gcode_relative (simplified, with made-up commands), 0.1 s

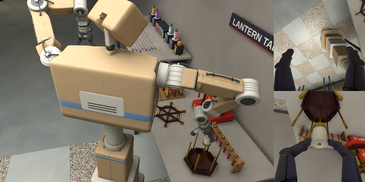R 156 -513 251, 23 -36 -90, 82 57 -1, 36, tips 0 -26 145, 0 26 146. L 352 279 572, 0 0 -100, 0 -100 0, 126, tips 0 75 146, 0 -74 147. Base. Camera -754 -289 1231, 77 17 -62, 24 -97 2

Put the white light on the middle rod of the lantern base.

T1 G91 G1 X0.0 Y0.0 Z0.0 A0.0 B0.0 C0.0 S21.3
